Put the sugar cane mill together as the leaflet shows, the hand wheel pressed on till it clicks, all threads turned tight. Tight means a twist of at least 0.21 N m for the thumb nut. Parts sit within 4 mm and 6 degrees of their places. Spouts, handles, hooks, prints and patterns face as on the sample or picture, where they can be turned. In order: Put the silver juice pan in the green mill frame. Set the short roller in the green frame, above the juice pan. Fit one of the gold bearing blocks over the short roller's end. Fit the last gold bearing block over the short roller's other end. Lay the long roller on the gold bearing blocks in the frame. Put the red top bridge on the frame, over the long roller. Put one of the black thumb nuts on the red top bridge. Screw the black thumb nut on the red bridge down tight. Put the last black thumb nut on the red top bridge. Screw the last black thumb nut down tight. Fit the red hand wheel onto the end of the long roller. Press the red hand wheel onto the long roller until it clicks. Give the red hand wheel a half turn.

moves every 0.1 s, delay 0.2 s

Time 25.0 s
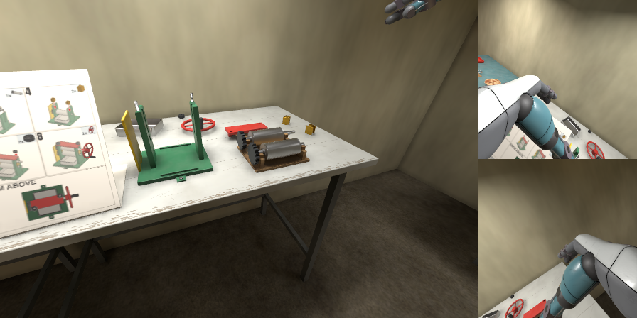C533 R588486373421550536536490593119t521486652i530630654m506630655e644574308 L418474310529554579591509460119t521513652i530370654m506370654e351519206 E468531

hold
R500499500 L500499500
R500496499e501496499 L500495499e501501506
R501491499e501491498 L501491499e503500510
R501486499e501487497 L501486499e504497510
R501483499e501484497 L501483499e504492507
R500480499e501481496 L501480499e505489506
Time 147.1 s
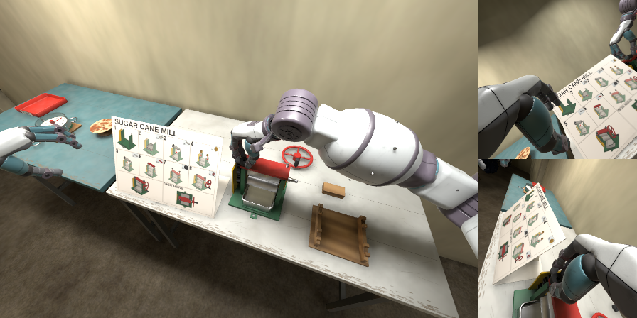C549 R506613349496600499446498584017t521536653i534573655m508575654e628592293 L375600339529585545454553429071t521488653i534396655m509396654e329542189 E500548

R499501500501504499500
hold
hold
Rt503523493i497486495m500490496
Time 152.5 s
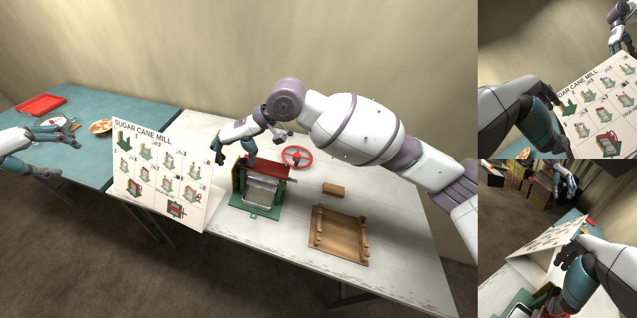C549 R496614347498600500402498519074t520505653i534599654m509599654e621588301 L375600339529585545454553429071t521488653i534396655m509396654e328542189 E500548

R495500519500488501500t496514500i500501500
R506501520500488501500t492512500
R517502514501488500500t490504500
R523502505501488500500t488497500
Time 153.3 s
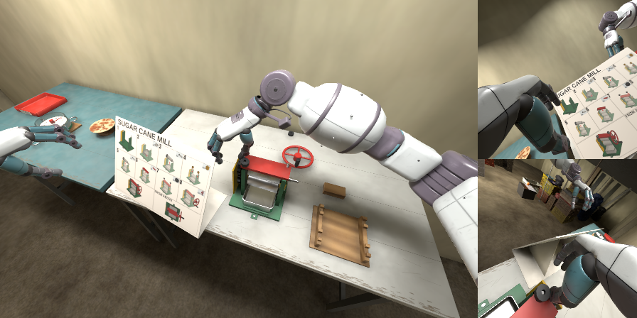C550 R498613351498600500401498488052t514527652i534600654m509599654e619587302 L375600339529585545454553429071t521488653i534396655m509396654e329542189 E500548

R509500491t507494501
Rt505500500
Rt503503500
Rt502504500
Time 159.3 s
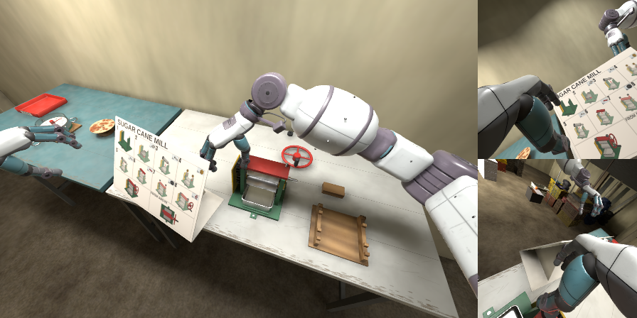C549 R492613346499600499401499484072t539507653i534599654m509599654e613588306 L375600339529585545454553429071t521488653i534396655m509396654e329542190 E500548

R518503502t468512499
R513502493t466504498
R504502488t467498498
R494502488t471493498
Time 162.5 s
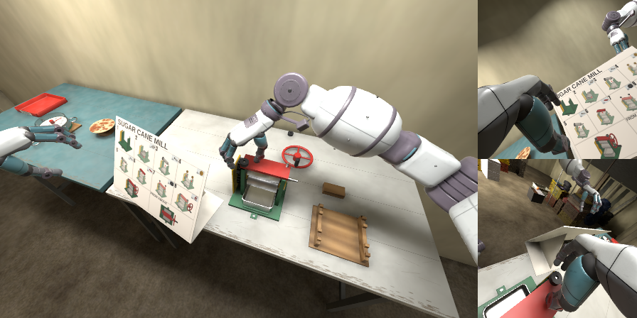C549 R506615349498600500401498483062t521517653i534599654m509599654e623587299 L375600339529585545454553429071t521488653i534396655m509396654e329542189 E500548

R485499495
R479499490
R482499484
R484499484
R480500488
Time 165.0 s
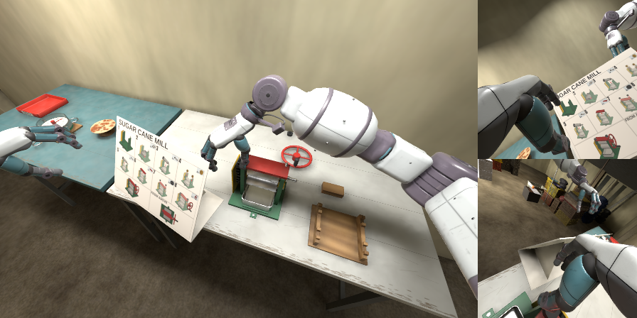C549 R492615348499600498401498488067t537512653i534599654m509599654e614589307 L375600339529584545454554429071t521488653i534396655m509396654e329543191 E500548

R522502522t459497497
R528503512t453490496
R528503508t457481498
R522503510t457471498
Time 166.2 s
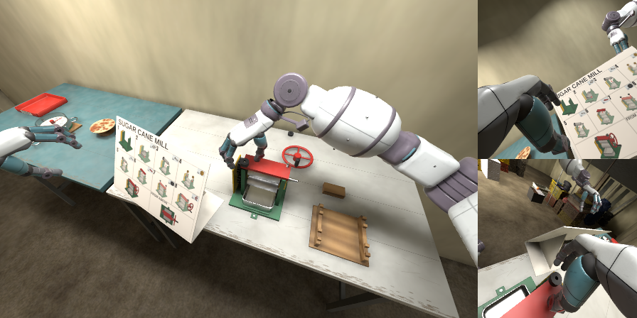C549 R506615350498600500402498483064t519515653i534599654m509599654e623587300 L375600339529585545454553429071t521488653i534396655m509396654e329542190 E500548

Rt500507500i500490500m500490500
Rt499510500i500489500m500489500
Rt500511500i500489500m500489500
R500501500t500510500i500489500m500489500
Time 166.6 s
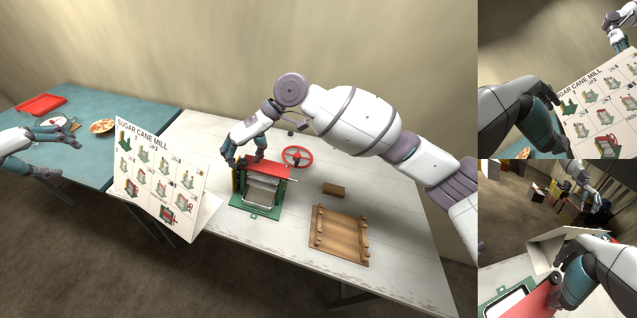C549 R506615349499600500402499483050t522521653i534591654m509591654e623587299 L375600339529585545454553429071t521488653i534396655m509396654e329542189 E500548

Rt500510500i500489500m500489500
Rt500511500i500495500m500495500
Rt500511500i499500500m500495500
Rt500505499i499496499m500498499
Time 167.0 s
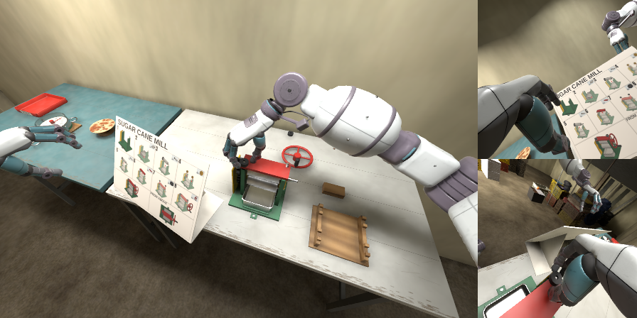C549 R506615349499600500402499483029t521530653i534580655m509579654e623587299 L375600339529585545454553429071t521488653i534396655m509396654e329542189 E500548

Rt502516494i498489496m499492496
Rt503527489i498482494m499487493
R500501500500505500500m499488494
R500500500500514500500t503526491i498483495m499488496
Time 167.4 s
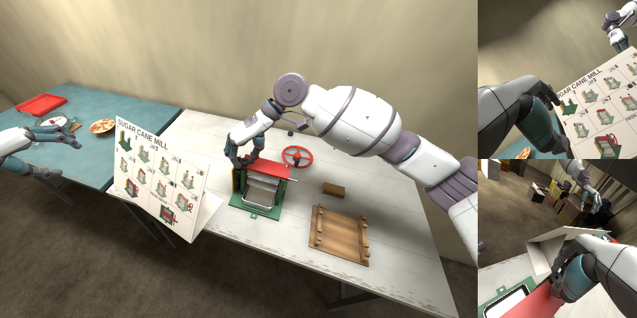C549 R506615349498600500402498483019t521537653i534578654m509575653e623587299 L375600339529585545454553429071t521488653i534396655m509396654e329542189 E500548

R500500500500526500500
R500500500500537500500t504527491
R500500500500543500500t505525492i496485496m500490496
R500500500500545501500t505527491i496485495
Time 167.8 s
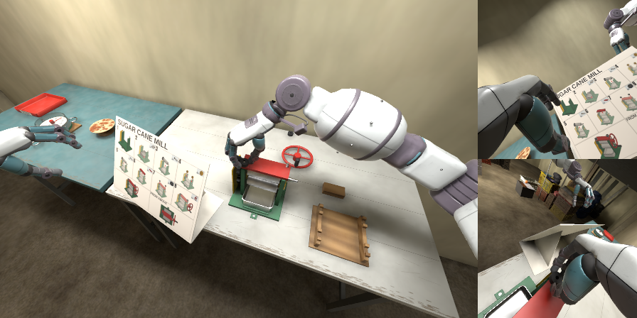C549 R506615349499600500400499501017t520537652i535576654m508573653e626587297 L375600339529585545454553429071t521488653i534396655m509396654e329542189 E500548

R500500500500545501500t506531488i496483494m500488494e504505493
R500500500500546500500t506531489
R499500501500546499500
R499500501500547499500t508529490i497484494
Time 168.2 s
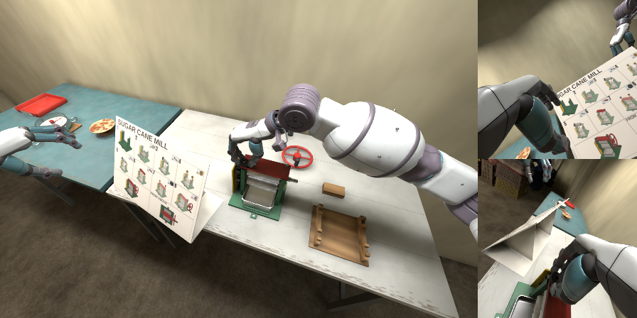C549 R506615349498600501423498564017t519537652i534576655m508573653e630589292 L375600339529585545454553429071t521488653i534396655m509396654e329542189 E500548

R499501501500548499500
R500501502499548499500t512527491i497487495m499488495e458518522
R500500502499544499500t514526492m499488495
R500500501500535498500t516526492i498489496
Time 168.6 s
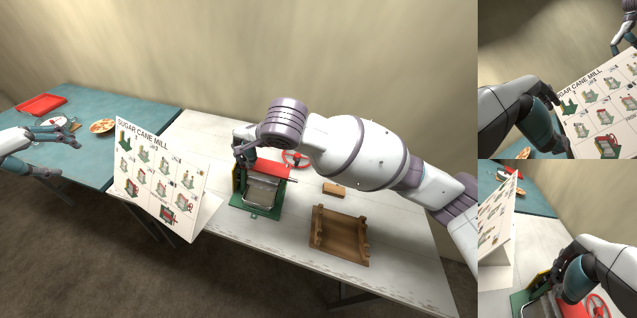C549 R506615349498600502477498597016t513537652i534573654m509574654e618597297 L375600339529585545454553429071t521488653i534396655m509396654e329542189 E500548

R499500501500524498500t518525492m500491496
hold
R499500501499505499500t521523493i497491497m499492496
hold
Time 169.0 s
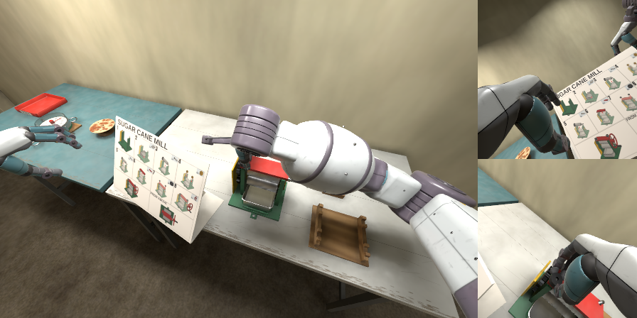C549 R506615349499600502519498598014t511538651i535572654m509572653e608601302 L375600339529585545454553429071t521488653i534396655m509396654e329542189 E500548

Rt522522494m499493497
Rt522521494
R498500501499506499500e495490509
R498500501499512499500e495475519
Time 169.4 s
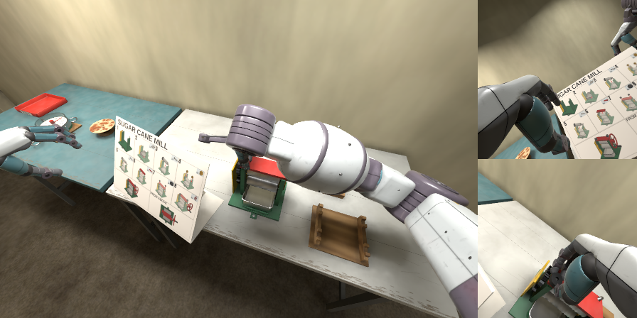C549 R506615349499600502521498598014t511538651i534573654m508572653e607602302 L375600339529585545454553429071t521488653i534396655m509396654e329542189 E500548

R497501501499516499500e497453529
R497501501499518499500e498439533
R498501501498518499500e494434531
R498502501498519499500t522520495e490440527
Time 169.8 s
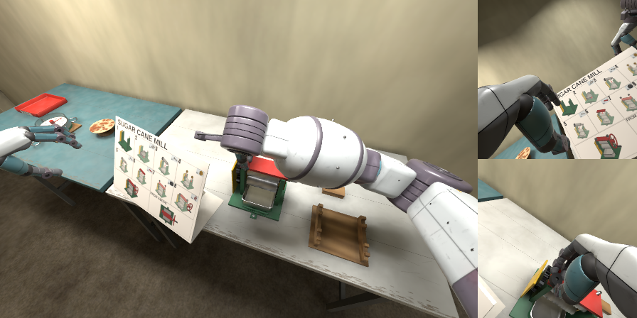C549 R506615349500600502532498595014t511538651i534573654m508572653e607592308 L375600339529585545454553429071t521488653i534396655m509396654e328542189 E500548

R498502501498518499500e486448523
R498502501498516499500e485459518
R499502501498511500500
hold
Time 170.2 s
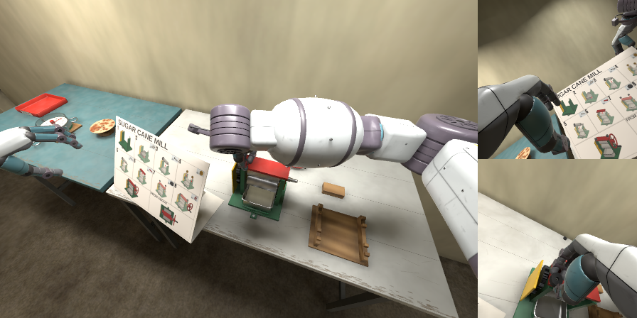C549 R506615350501600503555497584013t509539651i534573654m508572653e604565320 L375600339529585545454553429071t521488653i534396655m509396654e329542189 E500548

R499502501t523518496
hold
Rt515517496i497492497m500494497
Rt510507500i499496499m500497499e496494504
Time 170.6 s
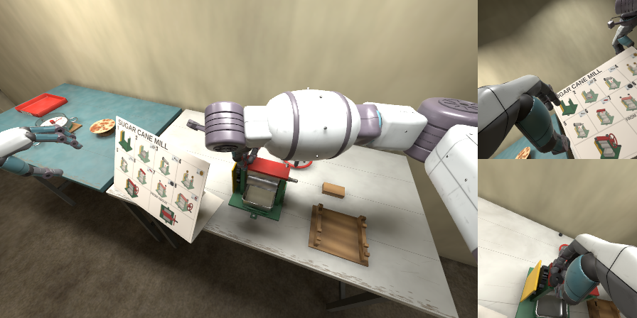C549 R506615350500600502559498581013t509539651i534573654m508572653e603563320 L375600339529585545454553429071t521488653i534396655m509396654e329543189 E500548

Rt501500500i500501500m500500501e496490504
R499502500t501499500m500501500e496487504
Rt502499500i500502500e497487503
Rt503499500i500501500m500501499e497488503
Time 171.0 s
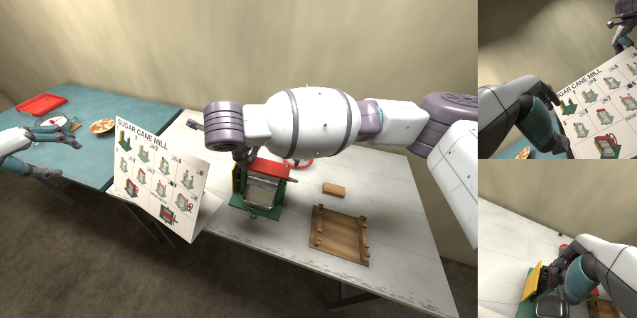C549 R506615350500600502560498580015t506538651i534573654m508573654e603561321 L375600339529585545454553429071t521488653i534396655m509396654e329542189 E500548

R499500500t503498500i500503500m500502500e497487503
R499498500499499499500t506494501i500508500m500508500e498484503
R499495500499497499500t512490502i500514501m500514501e500481502
R500487500499494499500t514487502i499514501m500516501e504473501
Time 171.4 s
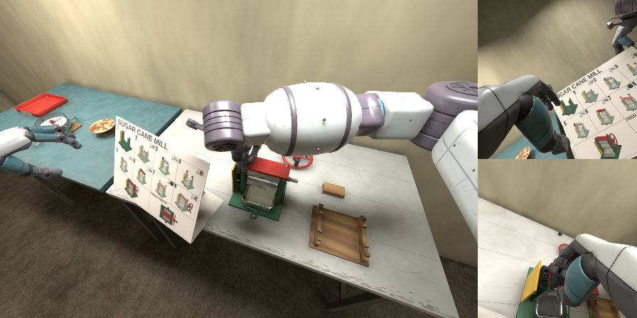C549 R506614350501600502560498580022t508534651i534577654m508576653e603554322 L375600339529585545454553429071t521488653i534396655m509396654e329542189 E500548

R500479499499491500500t510491502e508463498
R498470498499491503500t504497501m501505501e510453496
R493465496498492506500e510453494
R487466493495496510500t500502500e511471494
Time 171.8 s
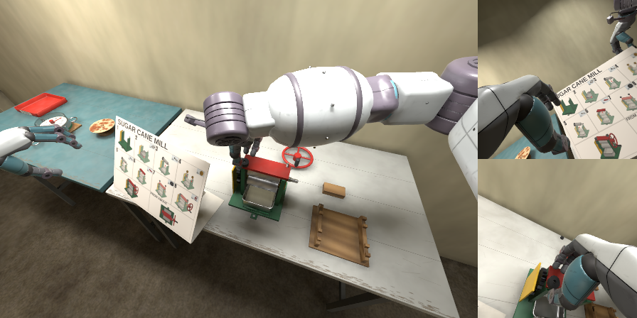C550 R506607349500600502552499586048t521523653i534591655m509592654e605540322 L375600339529585545454553429071t521488653i534396655m509396654e329542189 E500548

R481468491494501514500m500499500e509489495
R478473490493505517500e507502496
R476478488492506518500e505507498
R474485487492506518500e503511499
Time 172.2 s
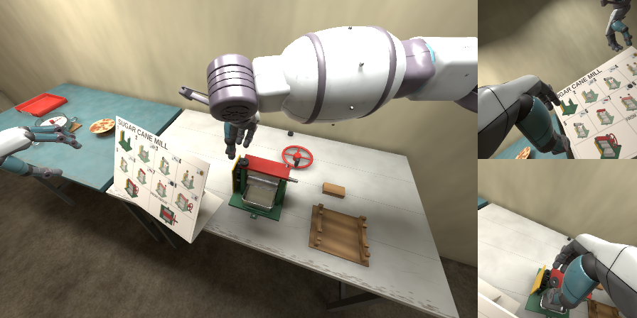C549 R499595346485599496549511586046t521524653i534591655m509592655e607533320 L375600339529585545454553429071t521488653i534396655m509396654e329542189 E500548

R472493486493505517500
R473496487494505515500
R477503488494504512500
R483503492496503509500
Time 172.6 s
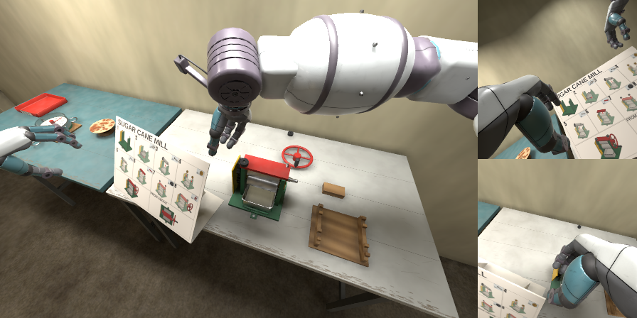C549 R486590340460591488551533580046t521524653i533591655m509591655e608538320 L375600339529585545454553429071t521488653i534396655m509396654e329542189 E500548

R489503495498502507500
R495502497499501504500
hold
hold
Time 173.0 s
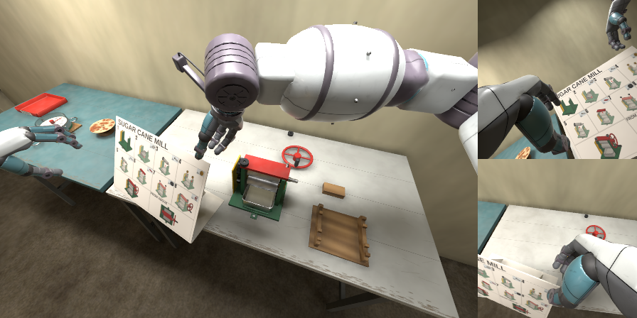C549 R481591338451586487550540577046t521524653i533591655m509591655e607543320 L375600339529585545454553429071t521488653i534396655m509396654e329542189 E500548

hold
R499500500
hold
R499501500t500502500i500498500m500497500
R498505500t500505500i500495500m500494500
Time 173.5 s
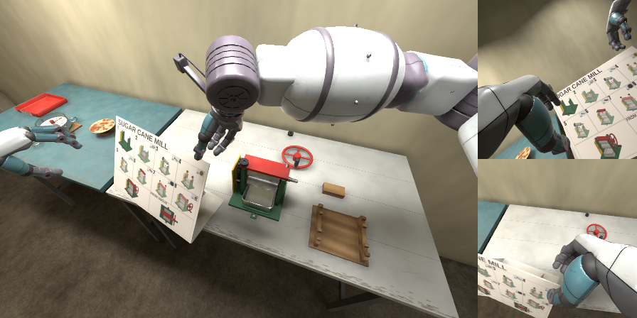C549 R480591338450586486549541577046t521524653i533591655m509591655e607543320 L375600339529585545454553429071t521488653i534396655m509396654e329542189 E500548

R494511498
R490518497t500504500i500495500m500494500e490507505
R488522496t500504500i500495500m500494500
R489519497t500504500i500495500m500494500
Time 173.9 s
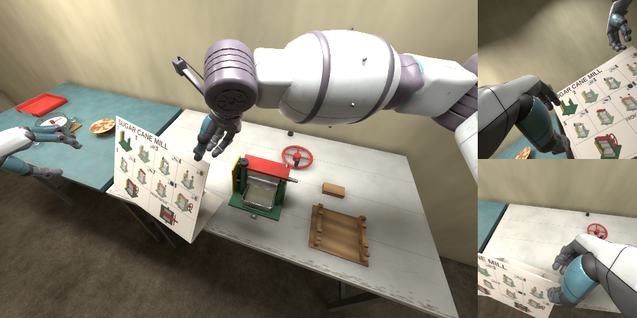C549 R479594337450586487549541577037t521529653i533586655m509586655e605545322 L375600339529585545454553429071t521488653i534396655m509396654e329542189 E500548

R493513498t500504500i500495500m500494500
R497506499t500504500i500495500m500494500
R499502499t500504500i500495500m500494500
Rt500504500i500495500m500494500
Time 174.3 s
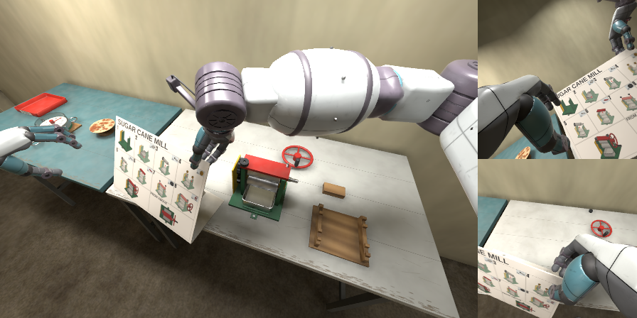C550 R475600336451586486549541577027t522532653i533581655m509579655e602548323 L375600339529585545454553429071t521488653i534396655m509396654e329542189 E500548

Rt500505500i500495500m500494500
Rt500505500i500495500m500494500
Rt500505500i500494500m500494500
Rt499505500i500494500m500494500
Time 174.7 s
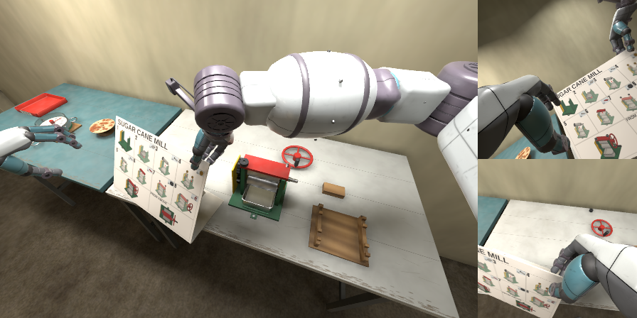C549 R475600336450586487549541577016t522537653i534575655m509572655e602548323 L375600339529585545454553429071t521488653i534396655m509396654e329542189 E500548

Rt499505500i500494500m500499499
Rt500505500i500494500
Rt500505500
Rt500501500i500498499m500499500
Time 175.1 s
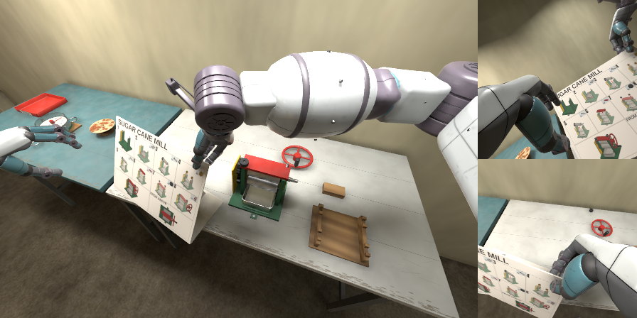C549 R475600336450586487549541577002t521544653i534567655m509566655e602548323 L375600339529585545454553429071t521488653i534396655m509396654e329542189 E500548

Rt500504498i499497498m500497499
Rt501508497i499495498m499496499
Rt501510497m499496498
Ri499494498
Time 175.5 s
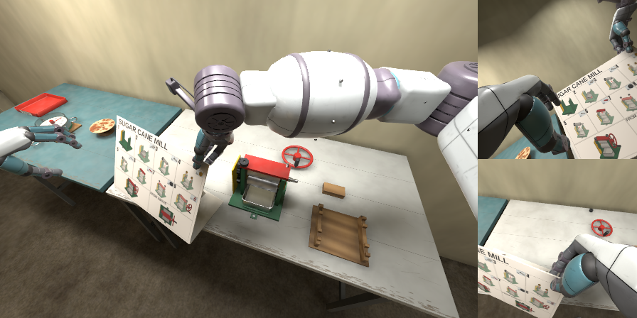C549 R475600336450586487549541577000t521545653i534566655m509566654e602548323 L375600339529585545454553429071t521488653i534396655m509396654e329542189 E500548

R499498499i498494498
hold
hold
hold
R502499504500499500500
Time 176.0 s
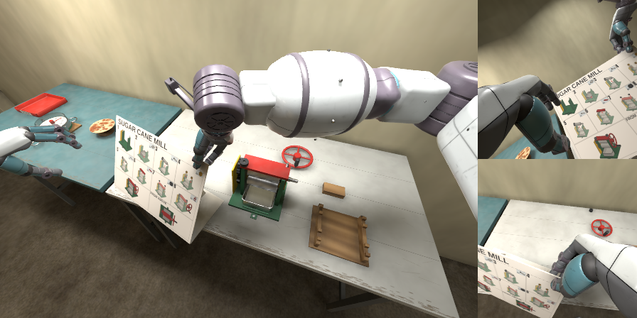C549 R475600336450586487549541577000t521546653i534566655m509565654e601548323 L375600339529585545454553429071t521488653i534396655m509396654e329542189 E500548

R504498509500497500500
R507498517500495500500
R508499521500493500500
R509499525500492500500e513497494
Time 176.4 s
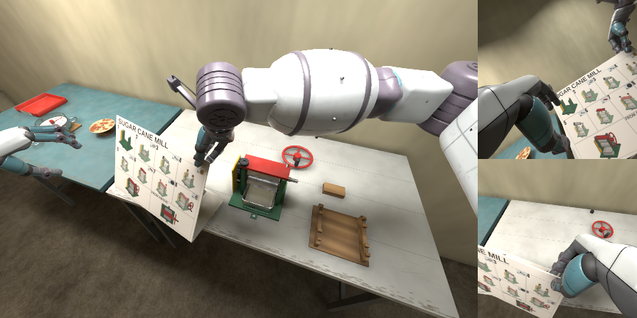C549 R476600338451586485548541578000t521546653i534566655m509565654e603548323 L375600339529585545454553429071t521488653i534396655m509396654e329542189 E500548

R509499525500492500500e512497494
R508499526500492500500e510498495
R507500525500492501500e509501495
R506501525501492501500e507501496
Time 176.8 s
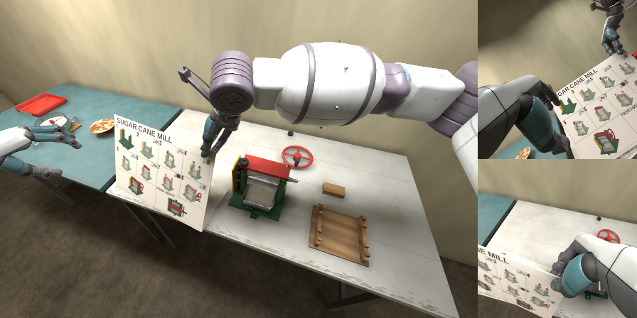C549 R480599349454586479538541583000t521546653i534566655m509565654e608547320 L375600339529585545454553429071t521488653i534396655m509396654e329542189 E500548

R506500524501493501500e505501497
R504501520501494500500e502501499
R503501514500496500500e501501500
R501501507
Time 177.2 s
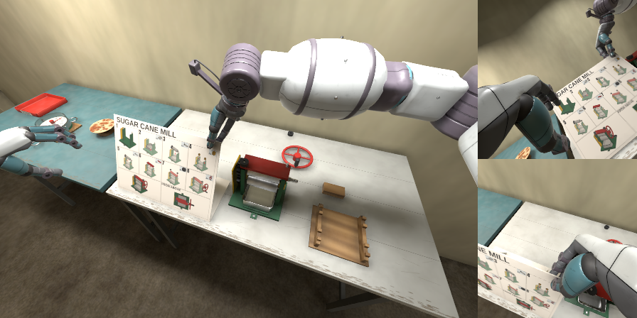C549 R482600357455586475530541586000t521546653i534566655m509565654e610547319 L375600339529585545454553429071t521488653i534396655m509396654e329542189 E500548

R501500503500499500500
hold
hold
hold
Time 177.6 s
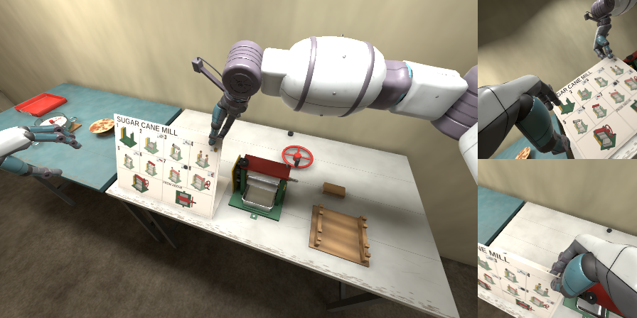C550 R482600360456586473527541587000t521546653i534566655m509565654e610548319 L375600339529585545454553429071t521488653i534396655m509396654e329542189 E500548

hold
hold
R499500499
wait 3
R499501500t500504499i499497499m500499500
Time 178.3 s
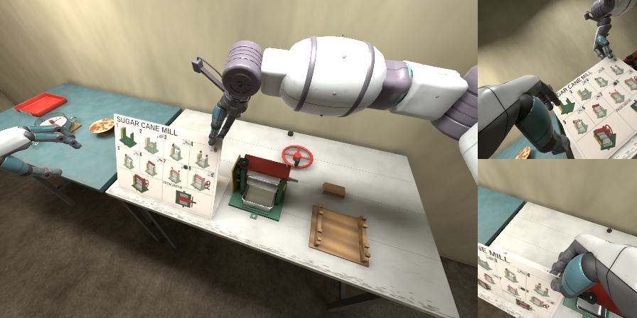C549 R482600360456586473527541587000t521546653i534566655m509565654e610548319 L375600339529585545454553429071t521488653i534396655m509396654e329542189 E500548

Rt499500500i500499500m500499500
Rt500499500i500501500m500501500
hold
Rt500499500i500501500m500502500
R501498500i500502500m500502500
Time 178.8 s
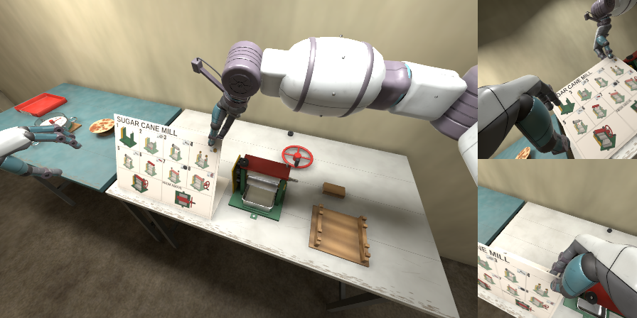C549 R482600360456586473527541587002t521544653i534567655m509566654e610548319 L375600339529585545454553429071t521488653i534396655m509396654e329542189 E500548

R503495501t500495500i500506500m500505500
R505491503t500492500i500513500m500510500
R508485506t501490500i500513500m500512501
R512478508t501489500i500512500m500513501
R516476511501499500500t500489500i500510499m500512500
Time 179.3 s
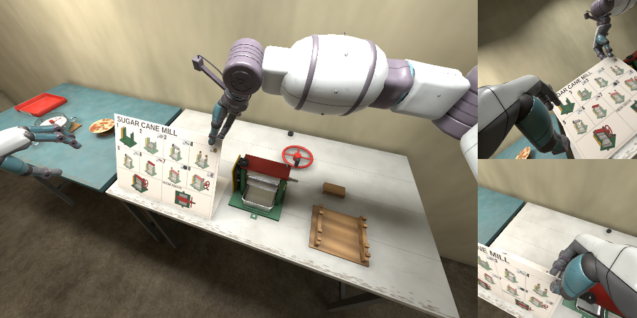C549 R483598360456586473527541587016t521538653i534576655m509573654e611546318 L375600339529585545454553429071t521488653i534396655m509396654e329542189 E500548

R519480513502496499500t500489500i500510500m500512500e512488493
R521493517504492498500t500488500i500511500m500512500e513493492
R523505521505489498500t500488500i500511500m500511500e514500491
R525518525506486497500t500488500i500511500m500511500e515508490
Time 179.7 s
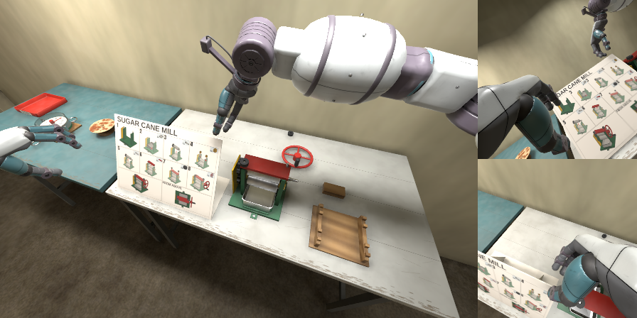C549 R489590364457586473525540588040t521527653i534588655m509587654e614543317 L375600339529585545454553429071t521488653i534396655m509396654e329542189 E500548

R528521528508484497500t500491500i500509500m500509500e516509489
R530521529509483496500t500496500
R531522528509483496500
R530521527509483496500t500501500
